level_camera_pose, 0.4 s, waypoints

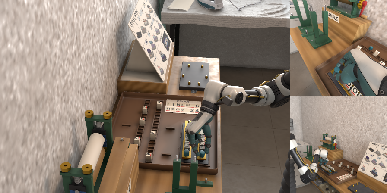R 193 962 1144, 17 89 -42, -92 -1 -39, 9, tips 16 30 125, 15 63 126, 7 45 62, -10 43 56, -22 41 51. Base. Camera 1874, 0 54 84, 100 1 0
R548740536517589458408499461009t500500500i500500500m500500500r500500500l500500500 B500500500

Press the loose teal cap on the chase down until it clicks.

R548736535510595471413494451015t500496500i500504499m500499506r500499502l500499504
